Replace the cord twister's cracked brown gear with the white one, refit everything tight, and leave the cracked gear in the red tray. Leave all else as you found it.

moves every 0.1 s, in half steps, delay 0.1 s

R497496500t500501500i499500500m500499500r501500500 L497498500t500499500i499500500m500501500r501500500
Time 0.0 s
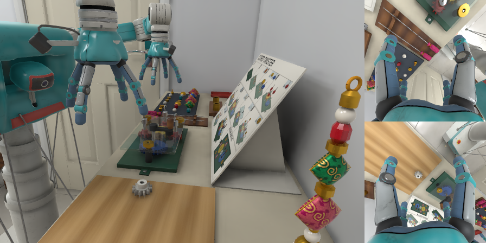C520 R465533352500600500524500597126t500427623i572500623m500572623r428500623e402491319 L481540465500600499476499403126t500573623i573500623m500427623r427500623e458497533

R495498509500496500500t500509500i491500500m500491500r509500500 L493498499500498500500t500491500i491500500m500509500r509500500
R491502519501490499500t500512500i488500500m500488500r512500500 L487500496501494499500t500488500i488500500m500512500r512500500
R480506541501482499500t500511500i489500500m500489500r511500500 L477502492501488499500t500489500i489500500m500511500r511500500
R470510566500472500500t500508499i490500499m500490499r510500499 L463504487500482500500t500492500i489500500m500511500r511500500
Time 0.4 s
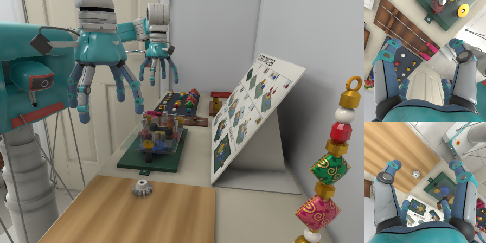C520 R464534355500600500519500598112t500437624i563500624m500563624r437500624e402491319 L479540464500600500479500402113t500563623i563500624m500437624r437500624e458497533

R462514586500462500500t500506500i490500500m500490500r511500500 L447508480500476500500t500494500i489500500m500511500r511500500
R457518594500456500500t500505500i489500500m500489500r511500500 L434510476500472500500t500495500i489500500m500511500r511500500
R456520599500450500500t500506500i488500500m500488500r512500500 L427512472500470500500t500495500i489500500m500511500r511500500
R456518599500448500500t500507500i489500500m500489500r511500500e530500532 L427512472500468500500t500494500i489500500m500511500r511500500
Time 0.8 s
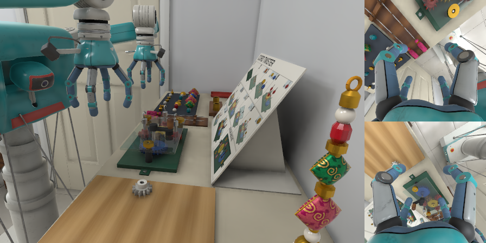C520 R456538374500600500489500599093t500445623i551500623m500551623r449500623e405493322 L467542459500600500498500400093t500555624i551500623m500449623r449500623e459497531

R456518599500448500500t500508500i489500500m500489500r511500500 L426512473500468500500t500492500i489500500m500511500r511500500
R454518600500450500500t500508500i488500500m500488500r512500500 L424512472499468499500t500491500i488500500m500512500r512500500
R458518596500454500500t500508500i488500500m500488500r512500500 L433512475500470500500t500491500i488500500m500512500r512500500
R461516587501460501500t500508500i488500500m500488500r512500500 L446510479499474501500t500492500i488500500m500512500r512500500
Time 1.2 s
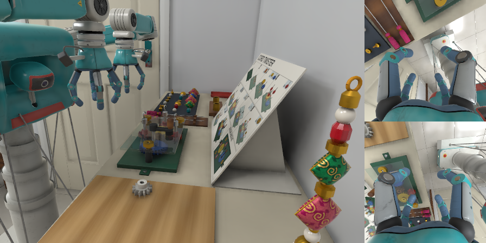C520 R446542396500600499452501588070t500454623i538500624m500538624r462500624e413493330 L451546453501600500522500402071t500546624i538500624m500462624r462500624e460496526

R469512570501470501500t500512500i488500500m500488500r512500500 L460506484499480501500t500489500i487500500m500513500r513500500
R478506546501480499500t500512500i494500500m500494500r506500500 L473502491500488500500t500488500i494500500m500506500r506500500
R489502523501488499500t500512500i495500500m500495500r505500500 L484500496500494500500t500487499i494500499m500506499r506500499
R495500509t500502499i496500499m500496499r504500499 L494498497t500487499i495500499m500505499r505500499
